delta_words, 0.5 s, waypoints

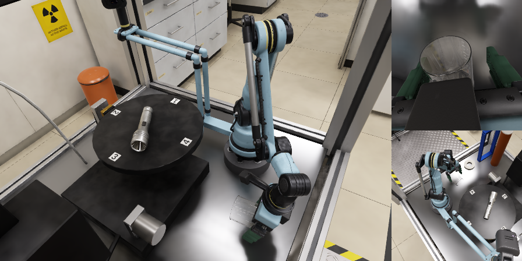R 109 661 339, -27 95 14, -47 0 -88, 94. Camera 694, -5 68 73, 100 8 0

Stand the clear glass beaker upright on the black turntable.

R left 12 down 2 away 7 tipnear 9 tipright 18 open 1
